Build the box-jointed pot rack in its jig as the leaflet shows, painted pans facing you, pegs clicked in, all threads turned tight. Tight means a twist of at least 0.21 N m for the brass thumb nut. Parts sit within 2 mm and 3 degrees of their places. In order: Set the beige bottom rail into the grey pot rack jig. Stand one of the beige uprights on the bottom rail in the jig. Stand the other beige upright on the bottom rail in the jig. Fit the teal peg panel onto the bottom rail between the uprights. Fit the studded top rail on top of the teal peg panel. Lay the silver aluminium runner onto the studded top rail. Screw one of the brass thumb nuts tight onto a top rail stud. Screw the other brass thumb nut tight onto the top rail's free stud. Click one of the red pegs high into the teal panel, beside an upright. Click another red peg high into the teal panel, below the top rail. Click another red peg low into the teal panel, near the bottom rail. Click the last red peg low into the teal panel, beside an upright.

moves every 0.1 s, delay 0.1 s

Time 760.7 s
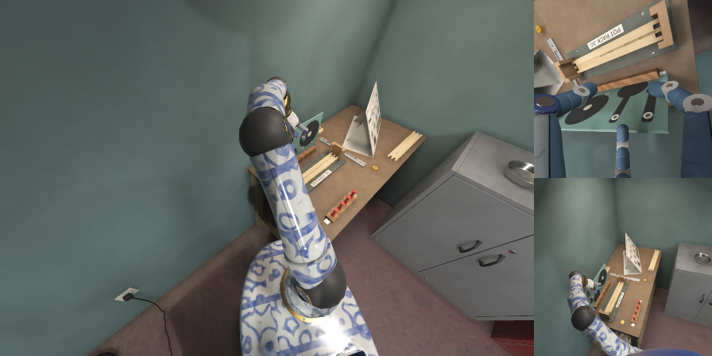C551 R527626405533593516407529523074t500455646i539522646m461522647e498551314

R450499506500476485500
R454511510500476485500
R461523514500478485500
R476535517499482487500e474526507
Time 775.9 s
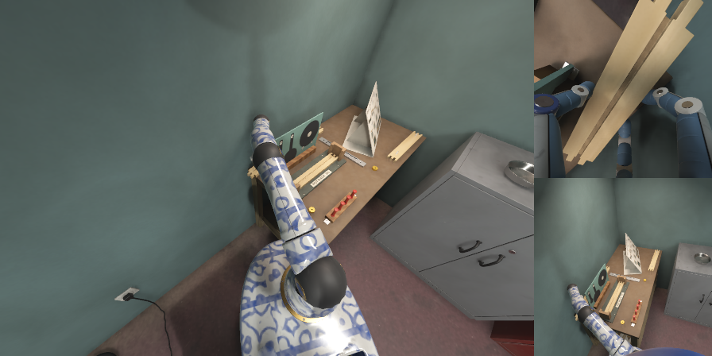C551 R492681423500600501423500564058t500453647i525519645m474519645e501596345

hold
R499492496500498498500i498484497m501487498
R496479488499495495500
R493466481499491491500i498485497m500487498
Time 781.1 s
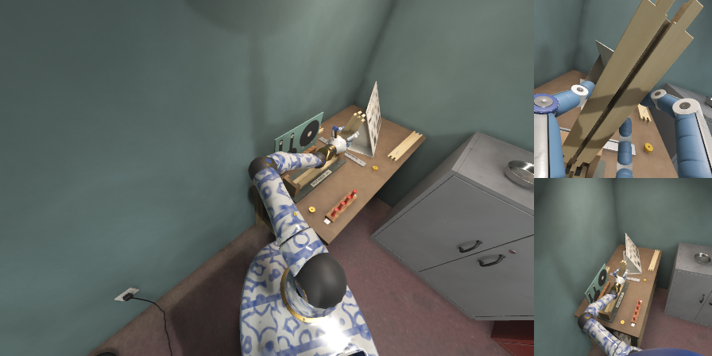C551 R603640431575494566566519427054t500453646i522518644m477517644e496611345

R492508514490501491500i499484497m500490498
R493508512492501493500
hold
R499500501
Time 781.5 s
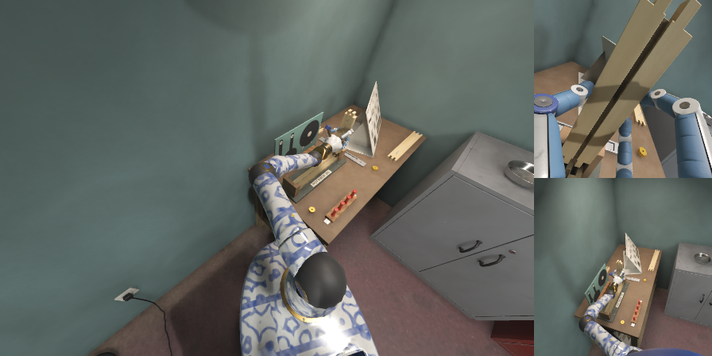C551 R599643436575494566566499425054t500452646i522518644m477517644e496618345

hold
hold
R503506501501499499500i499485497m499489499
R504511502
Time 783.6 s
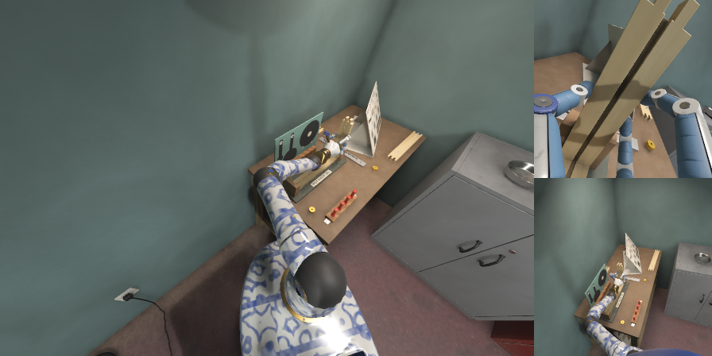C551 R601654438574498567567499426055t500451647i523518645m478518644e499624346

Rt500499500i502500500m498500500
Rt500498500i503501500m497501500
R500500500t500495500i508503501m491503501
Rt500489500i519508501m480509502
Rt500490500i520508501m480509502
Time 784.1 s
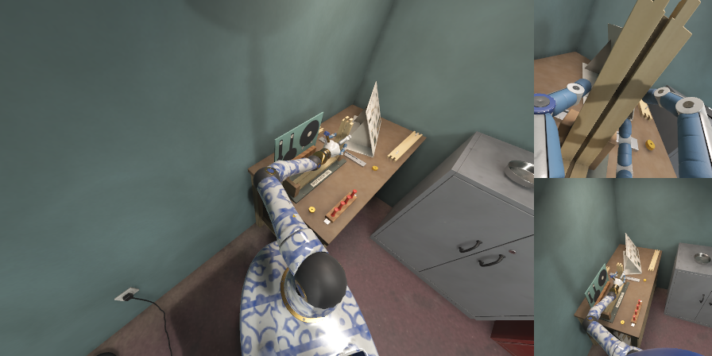C551 R601654438574498567567499426067t500446647i529521646m471520645e499624345

Rt500495500m485506501
Rt500501500i508503500
Rt500504500
R500500500500500501500t500505500i502500500
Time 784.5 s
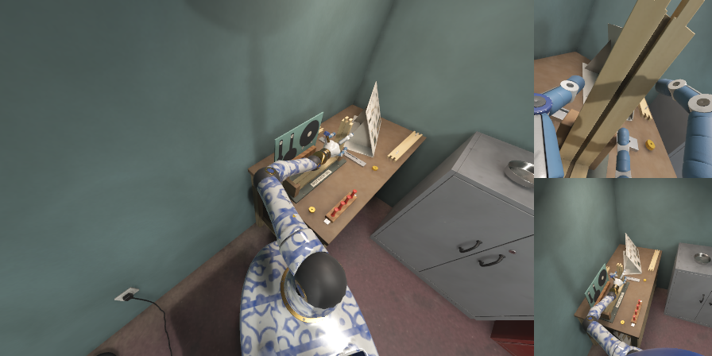C551 R601654438574498567567499426096t500439647i546528647m454527647e499624345

Rt500505500
hold
hold
hold
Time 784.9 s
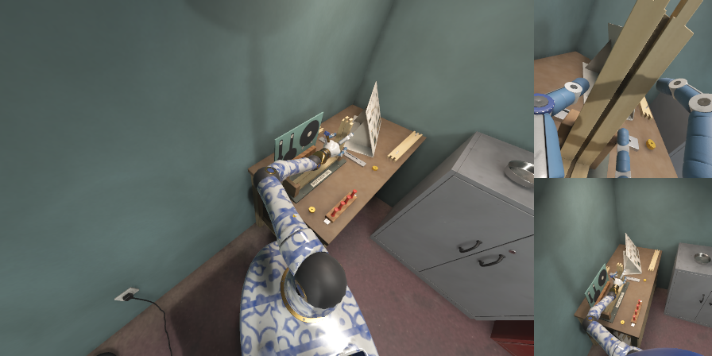C551 R601654438574499567567499426093t500445647i547527647m453527647e499624346

R490499491
R481499482502502502500t500502500i497499500m502499500
R481494479509507507500t500507500i496498500m504498500
R487490480516512512500t500509500i496497500
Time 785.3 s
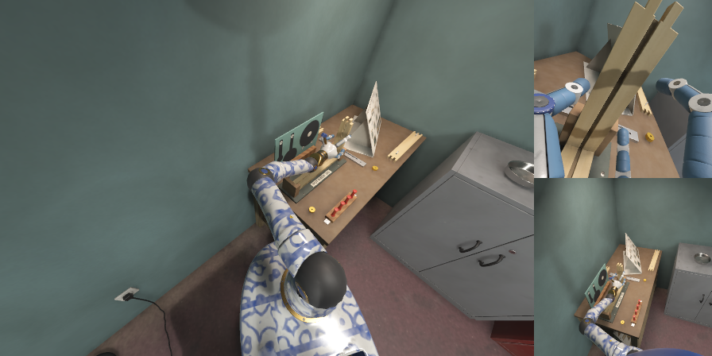C551 R596654433576499565565503424091t500446647i546527647m454527647e494623344

R490489481519514516500t500504500i496497500m504497500
R492488482520515517500t500503500i496497500m504497500
R494487483521516517500t500504500i494497500m505497500
R495487484521516517500t500502500i498499500m502499500
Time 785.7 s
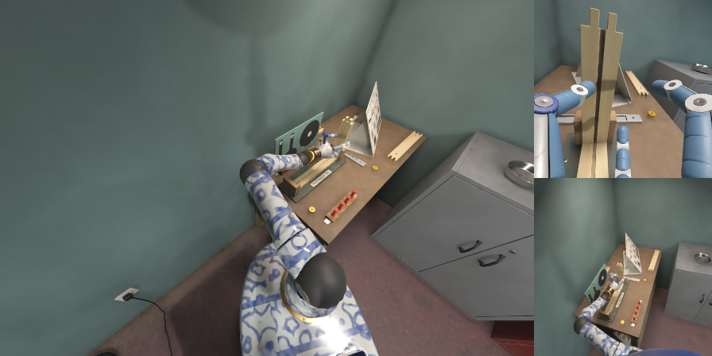C551 R592649425588501548544539419079t500453647i541524647m459524647e490610342

R496487485521516517500
R498486486521517517500t500499500
R500486487521517517500
R502486489521517517500
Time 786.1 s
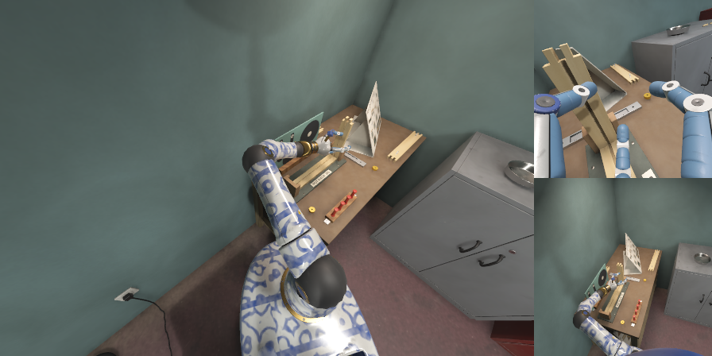C551 R590644418595513528511571431075t500454647i540523647m460523647e493595341

R503485491521517517500
R504486491521517517500
R505486491520517516500
R506485492520517516500
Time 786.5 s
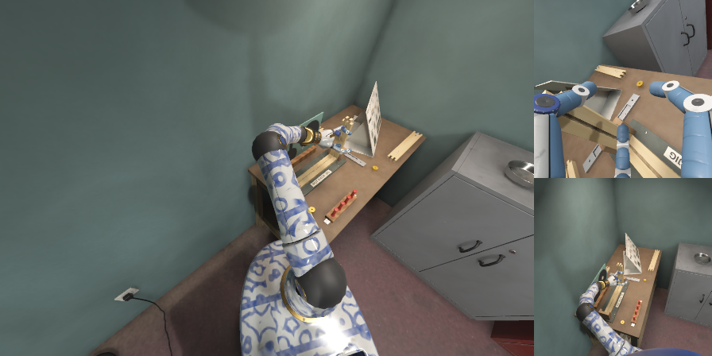C551 R592638413594531511476588459076t500454647i540523647m460523647e501582340

R507485492520517516500
R507485492520517516500
R507485491520517516500
R506485491520517516500
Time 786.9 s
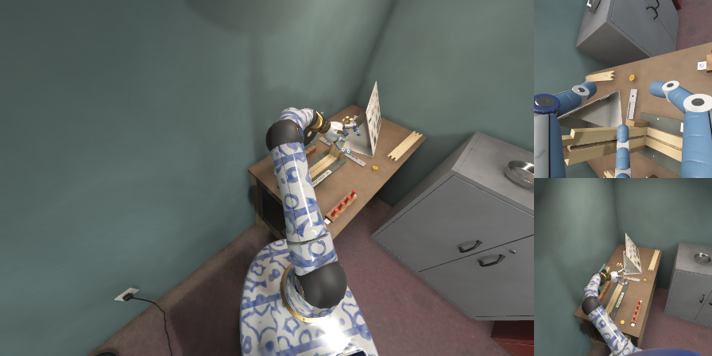C551 R594632409585552501448585497076t500454647i540523647m460523647e511572338

R507485491519517517500
R507485491519516517500
R508485490520516516500
R507485490520516516500
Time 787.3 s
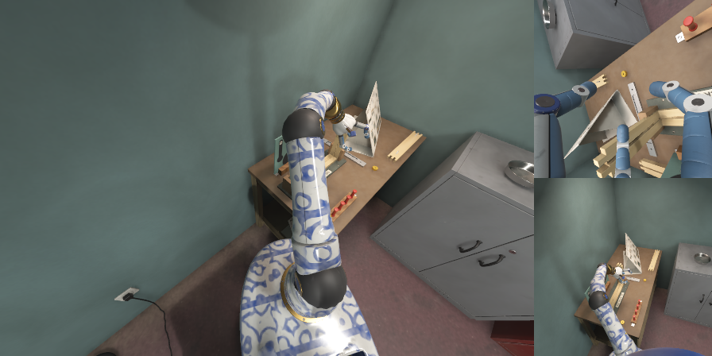C551 R597626405569572500433565536076t500454647i540523647m460523647e521563334

R507485490520516517500
R508484489520516518500
R508484488520516518500
R508485489520515517500
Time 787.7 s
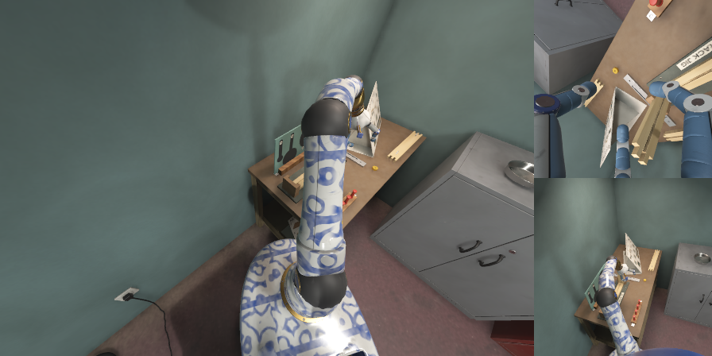C551 R599621401552585508432535565076t500454647i540523647m460523647e529552325

R507485489520515517500
R507485489520515517500
R507487490517512515500
R505490492513509512500
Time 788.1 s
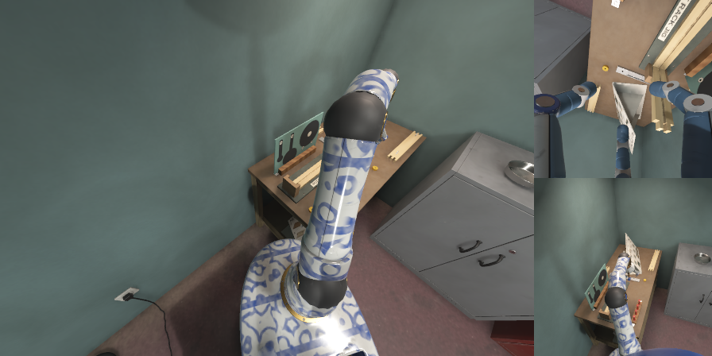C551 R602614397533591526447495585076t500454647i540523647m460523647e537544314

R503494496507505507500
hold
R500500500500500500500
hold
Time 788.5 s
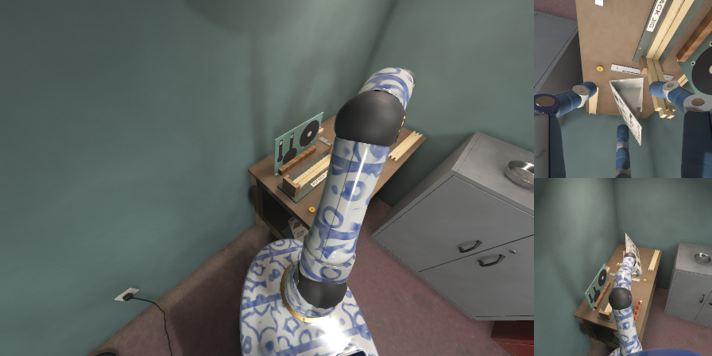C551 R603611395525591535456479587076t500454647i540523647m460523647e539541309

hold
R500500500500500500500 B497506500
B492515500
B487524500
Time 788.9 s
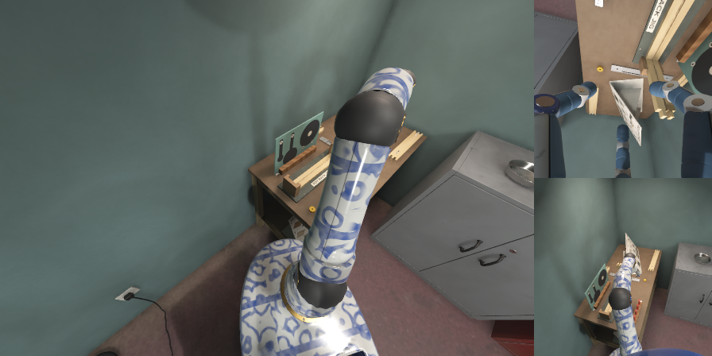C551 R603612395525591534456479587076t500454647i540523647m460523647e539541309

B483530500
B483531500
B484528500
B488522500
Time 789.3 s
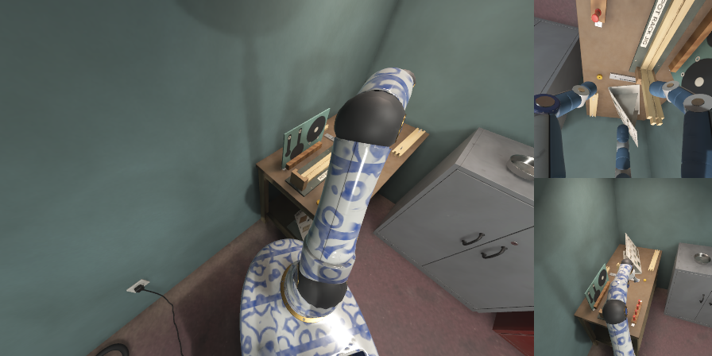C551 R603611395525590535456479587076t500454647i540523647m460523647e541541310

B493513500
B499505500
B504501500
B510502500
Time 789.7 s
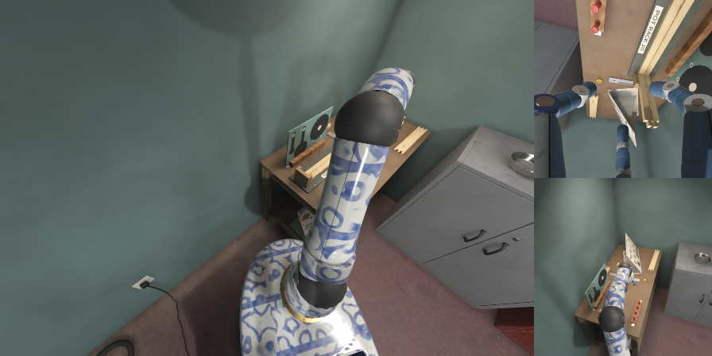C551 R603611395525590535456479587076t500454647i540523647m460523647e539541309

B516504501
B521506501
B525507500
B529508500
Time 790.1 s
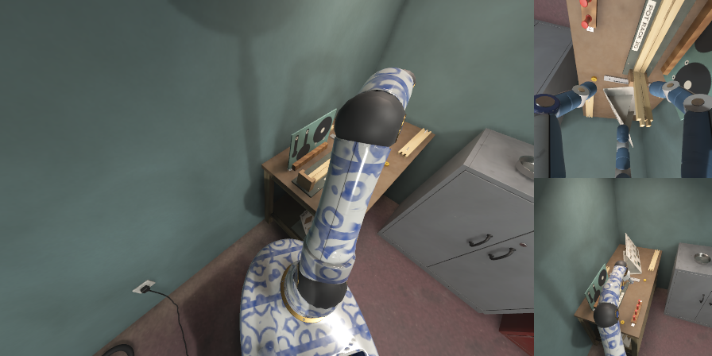C551 R603611395525591535456479587076t500454647i540523647m460523647e540541308

B533509501
B537510501
B540511500
B542512500
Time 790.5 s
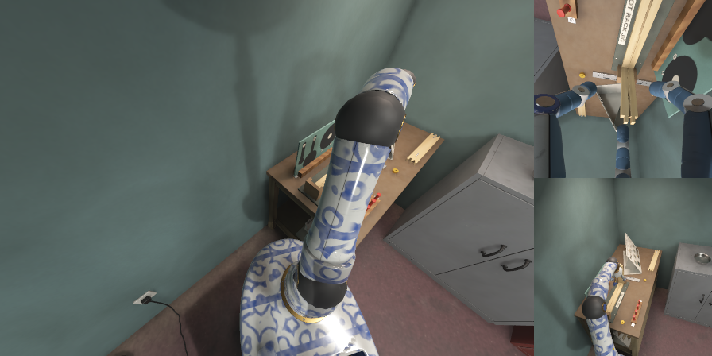C551 R603611395525590535456479587076t500454647i540523647m460523647e540541307

B544512501
B545512501
B545512501
B544512500
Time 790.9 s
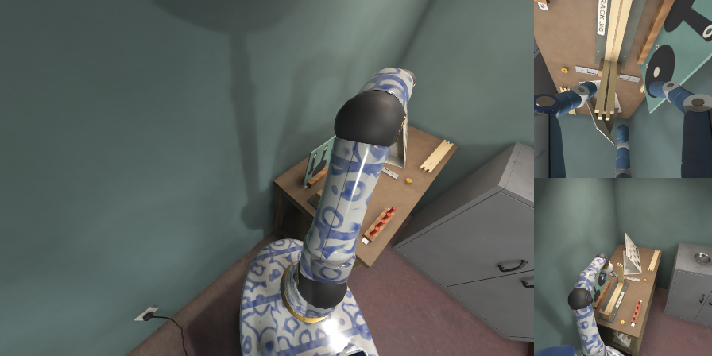C551 R603611395525591535456479587076t500454647i540523647m460523647e539541309

B543512500
B542512501
B540511501
B537510501
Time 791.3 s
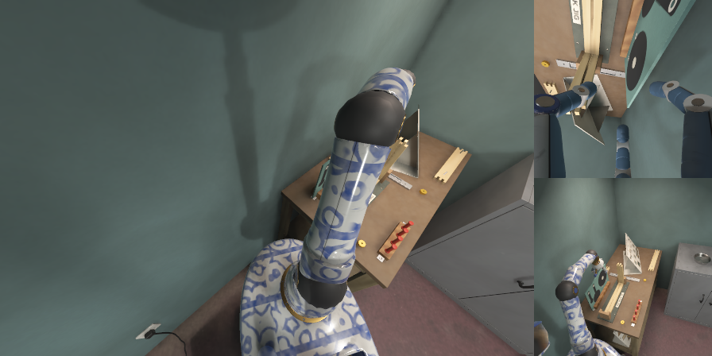C551 R603611395525591534456479587076t500454647i540523647m460523647e539541309

B533509500
B529508500
B525507500
B520505501
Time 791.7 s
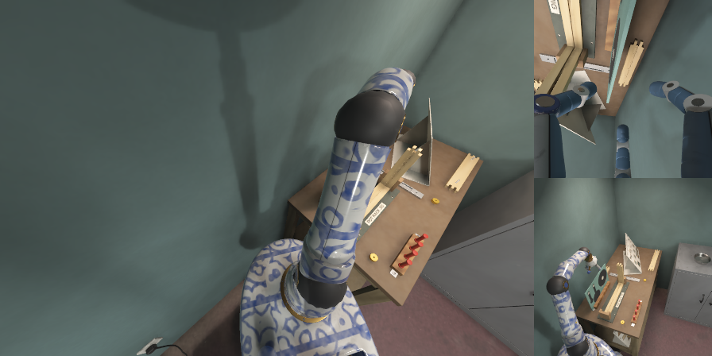C551 R603611395525591534456479587076t500454647i540523647m460523647e540541308

B515504501
B510503500
hold
hold
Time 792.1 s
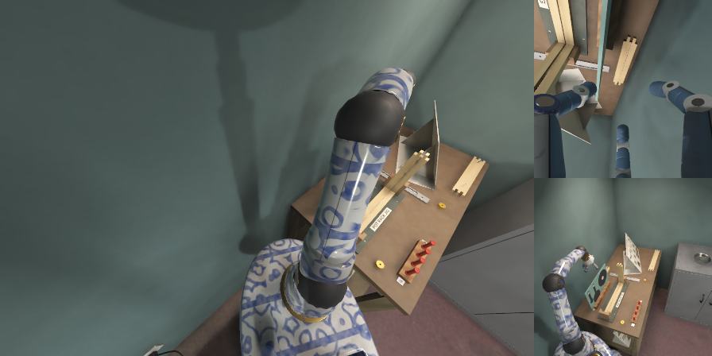C551 R603611395525591534456479587076t500454647i540523647m460523647e540541308

hold
hold
hold
hold
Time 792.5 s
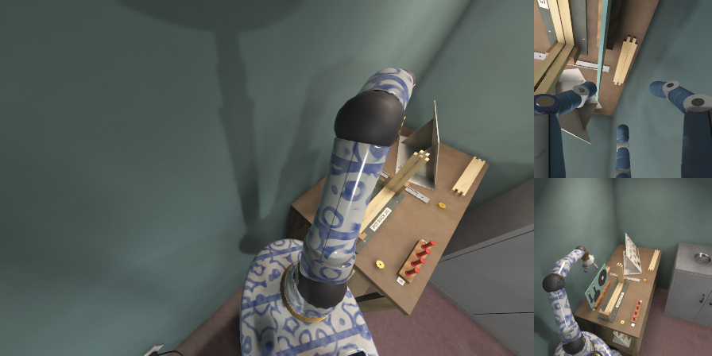C551 R603611395525591534456479587076t500454647i540523647m460523647e539541309

R507492511499499497500
R515485524498498494500
R522487533497497492500
R526492537498496490500
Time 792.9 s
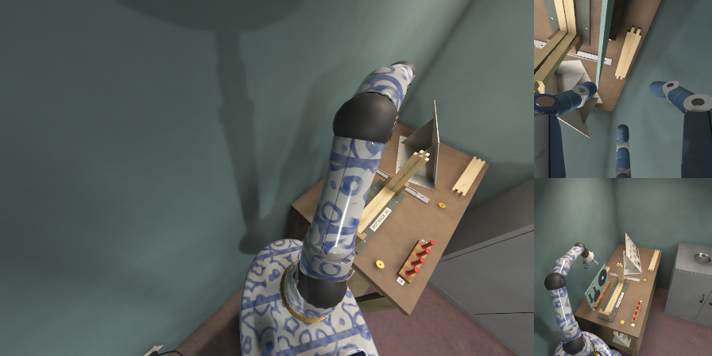C551 R607608400528590533454482587076t500454647i540523647m460523647e541544314

R528503538499495490500
R528516537499495491500
R526528532501495492500
R523536527502495493500
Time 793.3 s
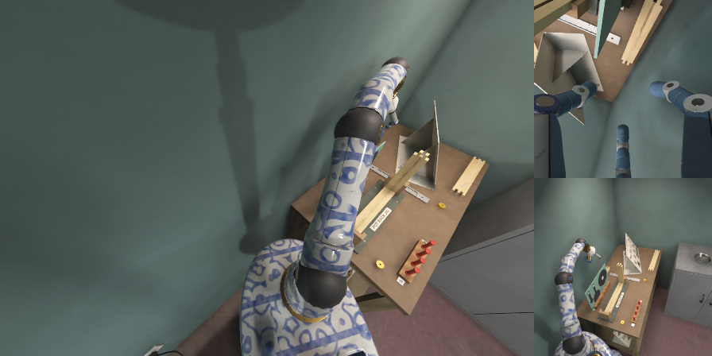C551 R620611418539586533445493583076t500454647i540523647m460523647e549559328

R521540523502496494500
R520543521502496495500
R516545519502497497500
R513547515502498499500
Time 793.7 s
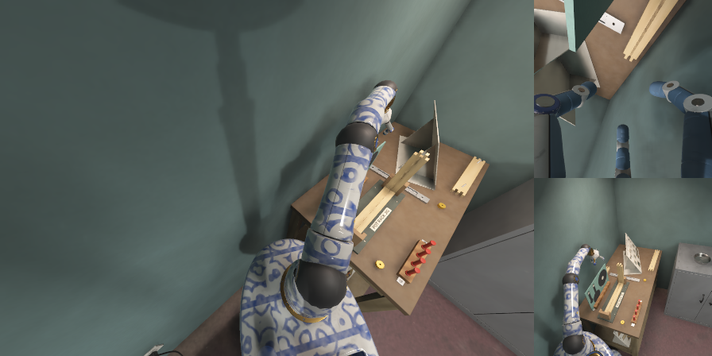C551 R629629428543583537439496580076t500454647i540523647m460523647e556573336

R509549511502500501500
R504550507502502503500
R498549502502503506500
R494549498502504509500
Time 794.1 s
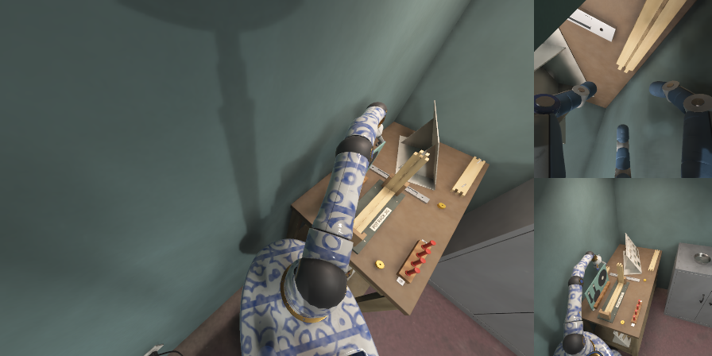C551 R631651432541583538441493580076t500454647i540523647m460523647e561587341

R489547493501506511500
R485545489501507513500
R484537488501507512500
R487527490500506510500
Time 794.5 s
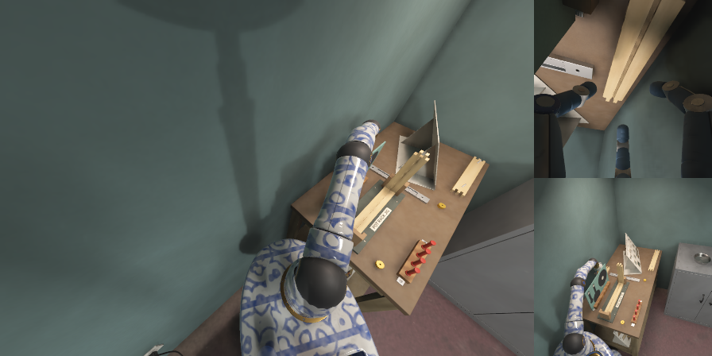C551 R626671429529588536451481585076t500454647i540523647m460523647e563592341

R492514494
hold
R500499499500500501500
hold
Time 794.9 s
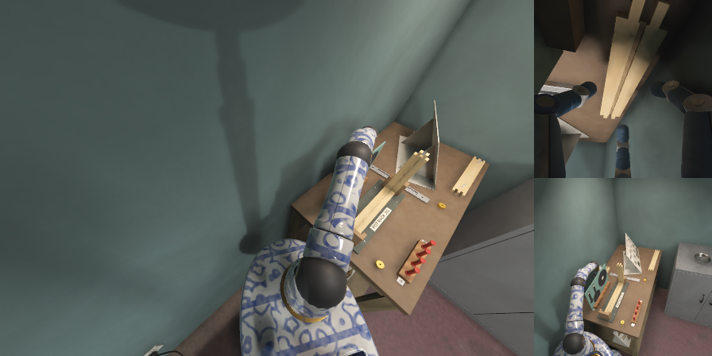C551 R623677427525590535456478587076t500454647i540523647m460523647e564592341

Rt500503500i498499500m503499500
Rt500509500i493496500m507496500
R500500500t500512500i490494500m510494500
Rt500512500i490494500m510494500
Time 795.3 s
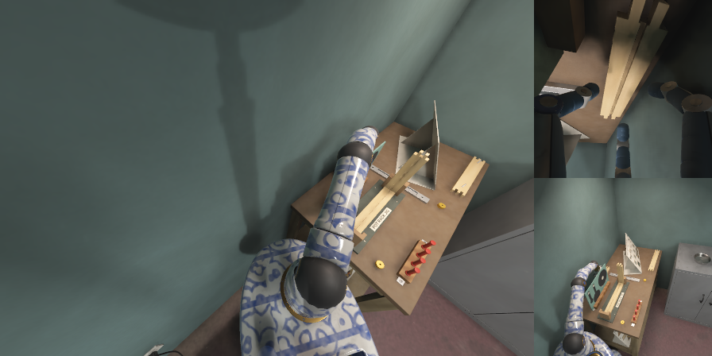C551 R623677426524590535456478587066t500460647i536521647m464521647e564593341

Rt500513500i489494500m511494500
Rt500513500i489494500m511494500
Rt500513500i489494500m511494500
Rt500511500i489494500m511493500
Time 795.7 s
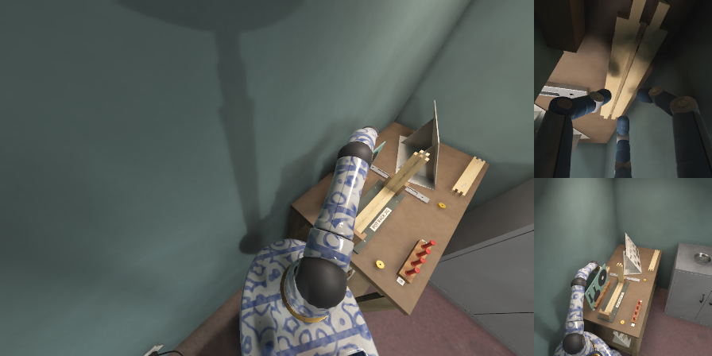C551 R623677426524590535456478587035t500476647i523513647m477513647e564593341

Rt500506500i493496500m505497500
Rt500504500i495497500m505497500
Rt500503498i497498498m504498498
Rt500507497i492495496m509495496
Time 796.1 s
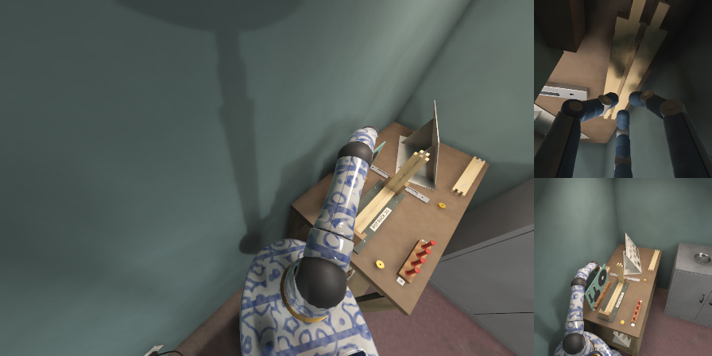C551 R623677426524590535456478587017t500485647i515508647m485509647e564593341

R499501500t500499500i498499500m502499500
R495510496t500498501e493499503
R491518493e491497503
R492517494
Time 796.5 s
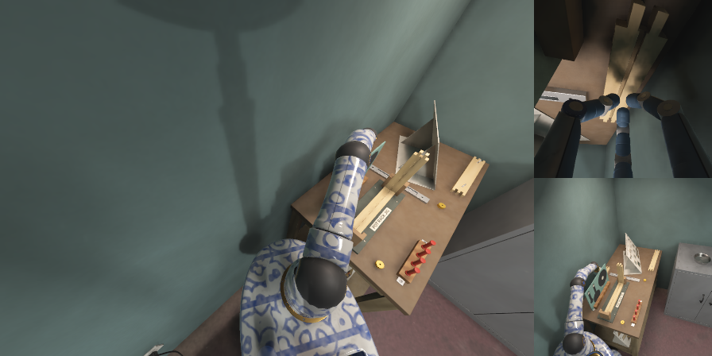C551 R622679426524590535456478587010t500487646i511507646m489507646e563592342

R497512497500501500500
R499510499
R499509500
R500505500
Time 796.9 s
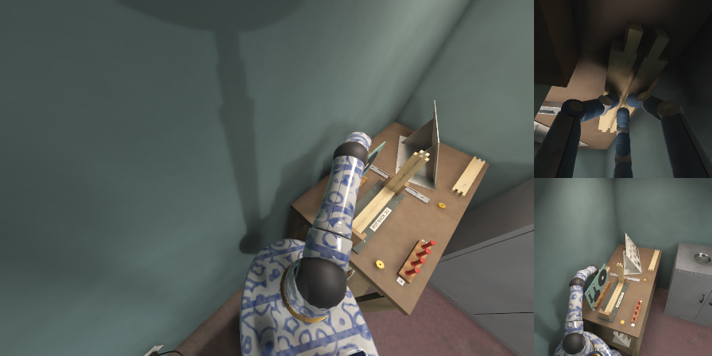C551 R620686424525590535456478587011t500487646i512507646m488507647e562593343

Ri501500500
Rt500498501
Rt500497502
R498503499i502500501
R492503493
R486503487t500496502
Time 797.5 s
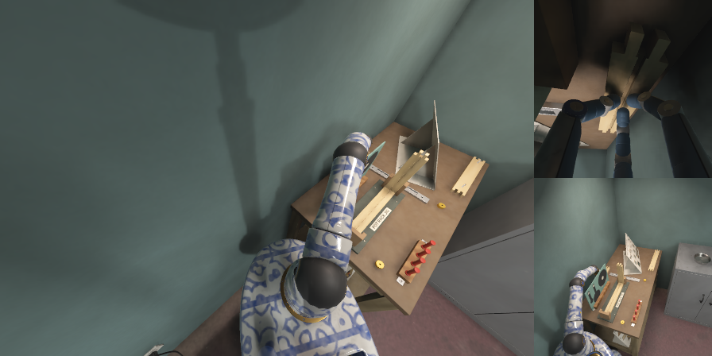C551 R620686424525590535456478587010t500488645i511507646m488507647e561593343

R482503483
R481503482t500494503i503499501
R481503482
R481503482t500493503i503500501
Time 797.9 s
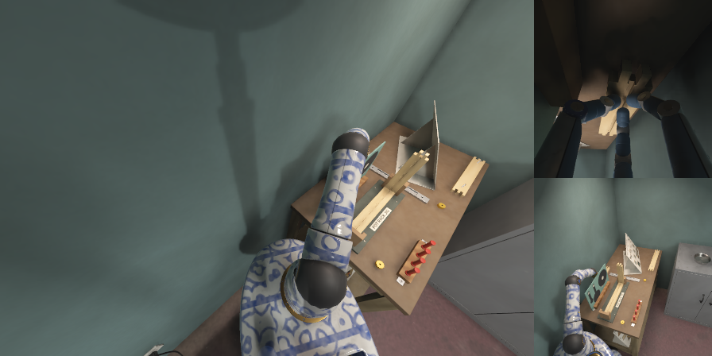C551 R614686418525590535456478587010t500488646i512507646m488507647e558584341

R481503482t500493503
R481503482t500492503i501501501
R482502484i500501500
R484500486t500502499
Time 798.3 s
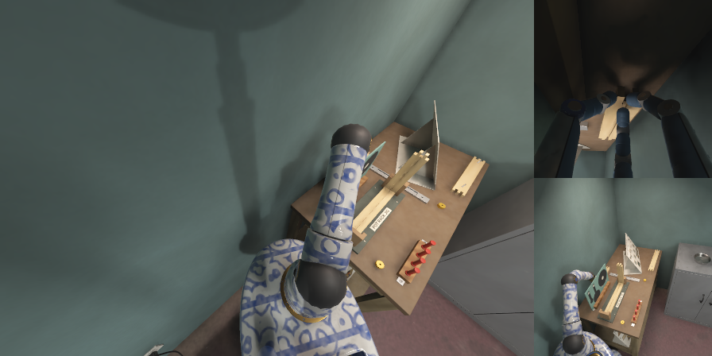C551 R605686409525590535457478587016t500481649i513507647m488507647e554575338

R491500491t500504498
Rt500504498
hold
R500499500
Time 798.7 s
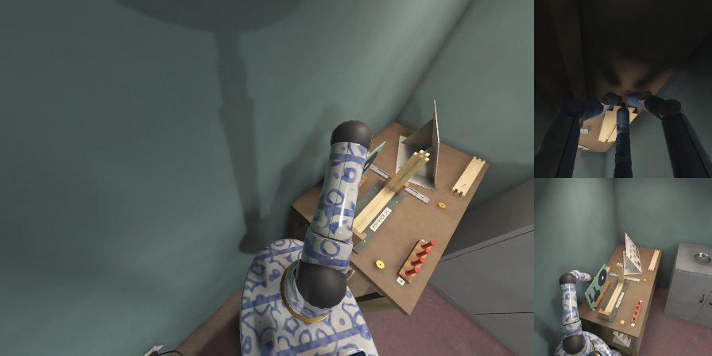C551 R602687406525590535457478587014t500485647i513507647m488507647e552572337

Rt500501500
hold
R502497502499499500500t500495500i505503500m494503500
R506492506497498501500t500489500i509506500m489506500
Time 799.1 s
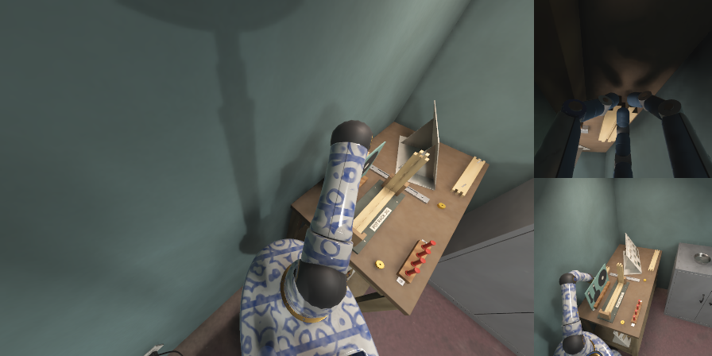C551 R602686406525590535457478587013t500485647i513507647m488507647e552572337

R508490509496498502500t500484500i513508500m486508500
R509493510497499502500t500483500i515509500m484509500
R509497509498499501500t500487500i513507500m487507500
R509498509498499501500t500492500
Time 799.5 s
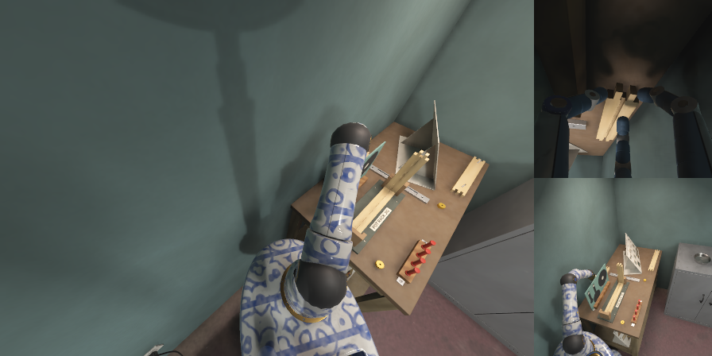C551 R605683409522592531455481587044t500469647i525515647m474515647e553574338

R508499508498499501500i504502500
R509499508498499501500m499501500
R509500508
R508500509499499500500
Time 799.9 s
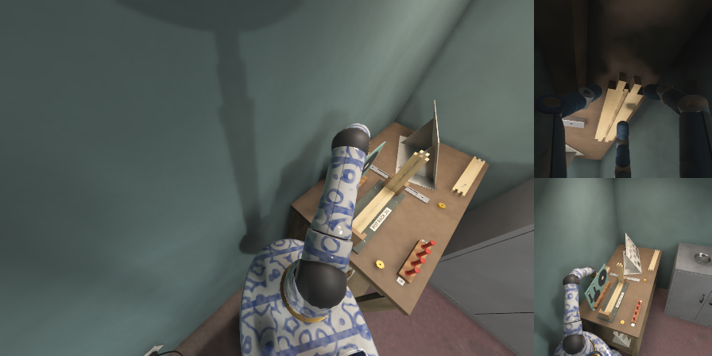C551 R609683413520594528454484587061t500461647i533519647m467519647e556579340

R506500507499498500500
hold
R501499500500500500500
hold
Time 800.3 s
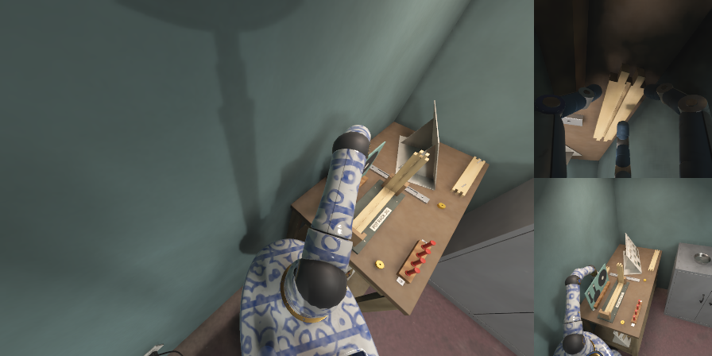C551 R611683415519594527452485587061t500461647i533519647m467519647e558583341

hold
R500500500
hold
R499503500
R498507501
R497508502
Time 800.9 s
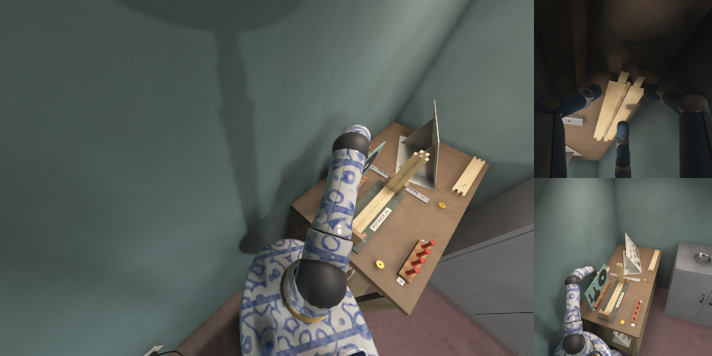C551 R611683415519594527452485587061t500461647i533519647m467519647e558583341

R498507501
R500507500
R500507500
R500505500
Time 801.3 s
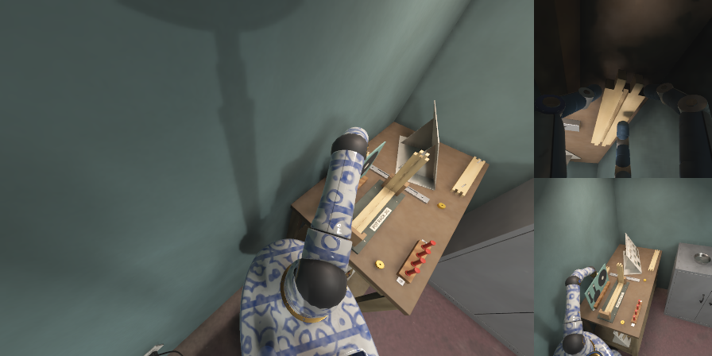C551 R610687416519594527452485587061t500461647i533519647m467519647e558585342

R500502500
hold
Rt500503500i497499500m503499500
Rt500505500i496498500m504498500
Rt500505500i496497500m504497500
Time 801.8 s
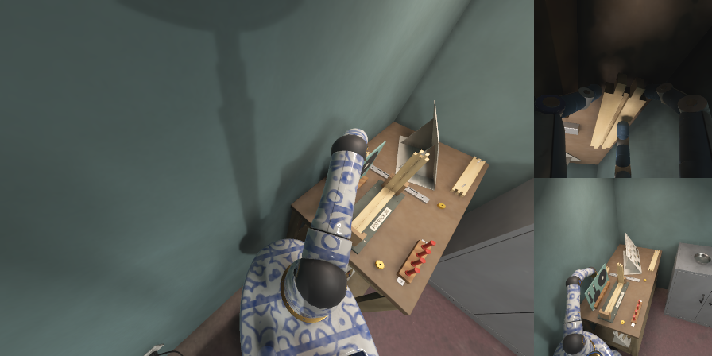C551 R610688416519594527452485587060t500462647i533519647m467519647e558586342

Rt500505500i496497500m504497500
Rt500501500i500499500m504497500
Rt500504499i496497499m504498499
Rt500511497i487492496m511494496
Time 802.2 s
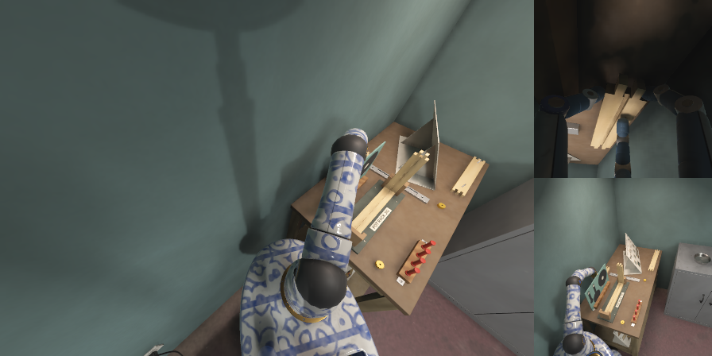C551 R610688416519594527453485587051t500466647i530518647m472516647e558586342

Rt500517494i479487491m518490492
Rt500518493i478485490m517490492
Rt500519493i480482490m513493494
Rt500517494i484480491m505497498
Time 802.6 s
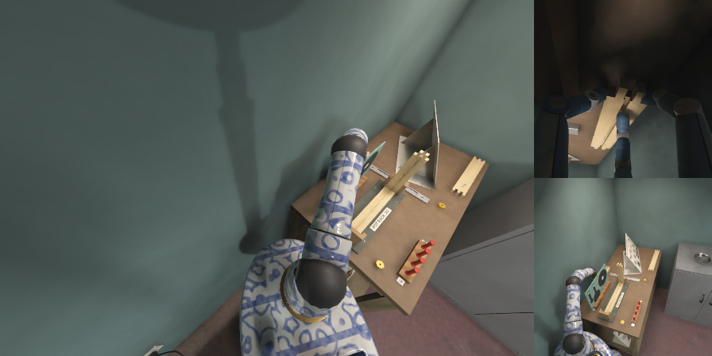C551 R610688416519594527453485587034t500470646i523520645m488507640e558586342

Rt500515495i488480493m499501501
Rt500512497i492481495m494503504
R500499499t500509498i496483497m491505505
R498495496t500509498i497485497m492505504
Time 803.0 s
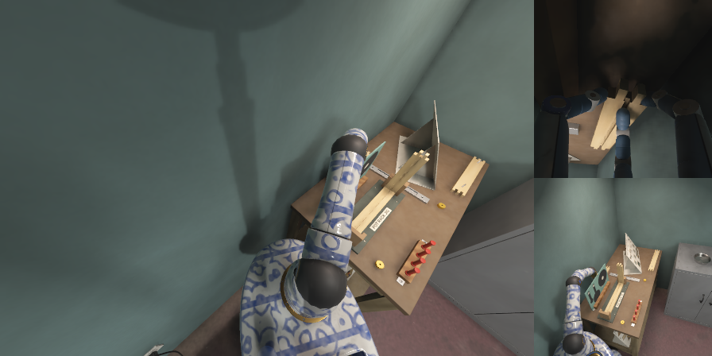C551 R610688416519594527453485587032t500470646i523520646m491505639e558586342

R495491492t500508498i497487498m494504503
R488492487t500508498i497490498m495503502
R482495482500500501500
R478497479
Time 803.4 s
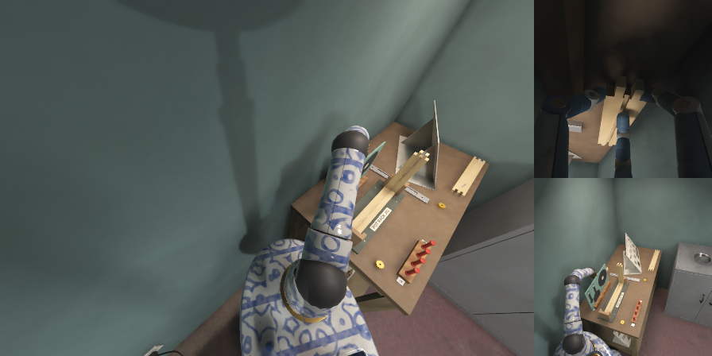C551 R608686412519594527453485587040t500468647i527517647m483510644e556581340

R477498478i494490497m500499500
R476498478499500500500t500509497i492489496m502499499
R475499477t500510497i491489496
R473499476e484482492
